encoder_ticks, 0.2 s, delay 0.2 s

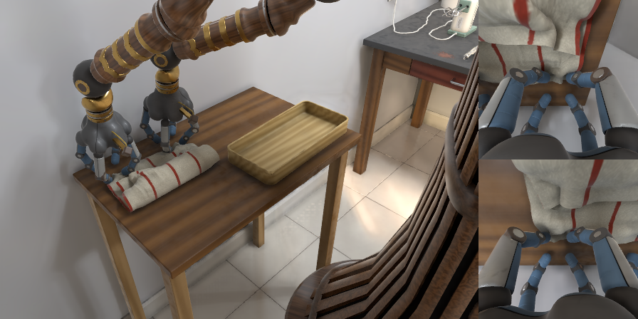R joints -41 27 42 48 -26 -62 -8, 691 -60 22, 16 -8 -98, 93 34 12, 50, tips 0 -34 178, 36 1 178, 0 36 179, -36 0 179. L joints -19 43 51 19 -35 -48 -72, 772 114 22, 15 -7 -99, -33 94 -12, 51, tips 0 35 178, 35 0 178, 0 -36 179, -36 0 179. Torso joints 687. Base. Camera 124 756 679, 31 -73 -61, -93 -37 -4
1587,2360,2523,2590,1757,1348,1955,50,0,-34,178,36,1,178,0,36,179,-36,0,179,1833,2540,2634,2264,1653,1506,1225,51,0,35,178,35,0,178,0,-36,179,-36,0,179,687,0,0,2048

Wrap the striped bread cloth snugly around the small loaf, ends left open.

1587,2360,2523,2587,1757,1351,1958,38,0,-28,179,29,0,179,0,28,179,-29,0,179,1826,2533,2639,2274,1661,1505,1219,37,0,28,179,28,0,179,0,-27,178,-29,0,179,686,0,0,2048
